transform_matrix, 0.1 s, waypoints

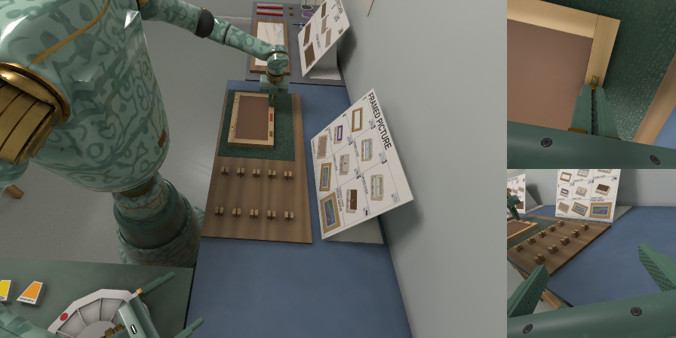R 276 -386 139, 72 67 -18, 68 -73 1, 110. L 460 409 52, 0 0 -100, 100 0 0, 3. Base. Camera 412 -511 799, -1 60 -80, 100 7 4
right matrix: 0.124 0.681 0.721 0.276 0.129 -0.732 0.669 -0.386 0.984 0.010 -0.179 0.139; gripper: 0.110
left matrix: 0.004 1.000 -0.001 0.460 1.000 -0.004 0.004 0.409 0.004 -0.001 -1.000 0.052; gripper: 0.003
base: 0.000 0.000 0.000

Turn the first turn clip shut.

right matrix: 0.124 0.681 0.722 0.276 0.129 -0.732 0.669 -0.386 0.984 0.010 -0.179 0.140
left matrix: 0.411 0.912 0.000 0.454 0.912 -0.411 0.004 0.410 0.004 -0.001 -1.000 0.053; gripper: 0.000
base: 0.000 -0.001 0.000
